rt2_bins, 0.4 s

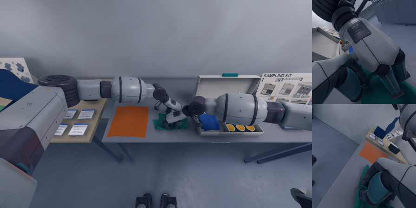R 475 -106 20, 0 1 -100, 8 100 1, 14, tips 21 42 152, 30 75 154, 6 77 154. L 565 -124 20, 1 0 -100, 8 100 0, 11, tips 22 -41 153, 30 -73 154, 6 -74 154. Base. Head 0 50. Camera 135 0 670, 64 0 -77, 0 -100 0

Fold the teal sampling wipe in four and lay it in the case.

0 128 127 128 128 128 128 188 129 124 128 128 133 128 128 127 128 128 128 128 128 128 128 192 128 130 128 127 123 127 128 129 128 128 128 128 128 128
